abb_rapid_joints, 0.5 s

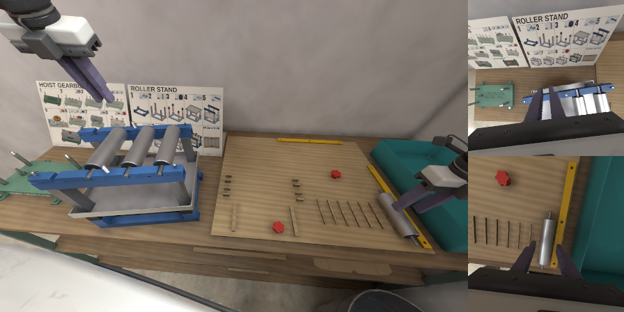R joints 100 59 -114 78 -81 76 5, 507 -434 79, 0 1 -100, 19 -98 -1, 53. L joints 127 73 -96 98 -89 108 -141, 445 464 345, 26 15 -96, 31 -95 -6, 16. Torso joints 398. Base. Head 15 45. Camera 148 22 529, 68 19 -71, 27 -96 0
T_ROB_R: MoveAbsJ [100.4,59.5,-114.2,77.8,-81.0,76.4,5.3], vmax, fine, tool0;
T_ROB_R: g_MoveTo 53.2;
T_ROB_L: MoveAbsJ [127.3,73.0,-95.8,97.6,-89.5,108.0,-140.7], vmax, fine, tool0;
T_ROB_L: g_MoveTo 15.7;
Set_torso [397.9];
Set_base [0.0,0.0,0.0];
Set_head [15.4,45.3];

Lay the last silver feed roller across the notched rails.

T_ROB_R: MoveAbsJ [98.8,58.6,-114.5,77.4,-81.8,74.6,5.9], vmax, fine, tool0;
